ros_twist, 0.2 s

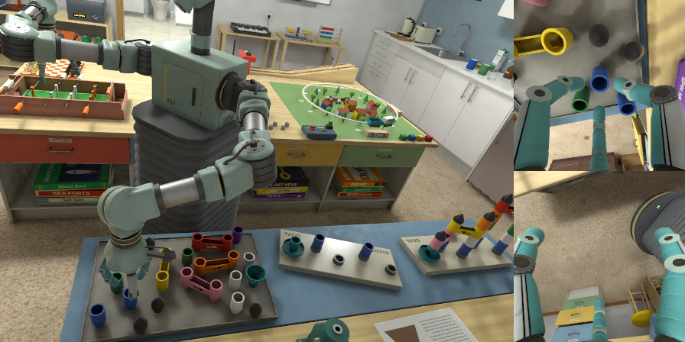R 164 -588 248, 0 0 -100, 0 100 0, 142, tips 0 -82 147, 71 41 147, -71 41 147. L 580 271 95, -1 -1 -100, 52 85 -1, 45, tips 0 30 146, 27 -15 147, -26 -16 147. Base. Camera 906 669 777, -76 -33 -55, -50 85 17

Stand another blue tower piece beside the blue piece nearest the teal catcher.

right_twist: {linear: {x: 0.000, y: 0.000, z: 0.000}, angular: {x: 0.00, y: 0.00, z: 0.00}}
right_gripper: {position: 0.142}
right_thumb: {thumb_x: 0.000, thumb_y: 0.000, thumb_z: 0.000}
right_index: {index_x: 0.000, index_y: 0.000, index_z: 0.000}
right_middle: {middle_x: 0.000, middle_y: 0.000, middle_z: 0.000}
left_twist: {linear: {x: 0.001, y: 0.007, z: -0.102}, angular: {x: 0.05, y: -0.03, z: 0.00}}
left_gripper: {position: 0.045}
left_thumb: {thumb_x: 0.000, thumb_y: 0.000, thumb_z: 0.000}
left_index: {index_x: 0.000, index_y: 0.000, index_z: 0.000}
left_middle: {middle_x: 0.000, middle_y: 0.000, middle_z: 0.000}
cmd_vel: {linear: {x: 0.000, y: 0.000}, angular: {z: 0.00}}
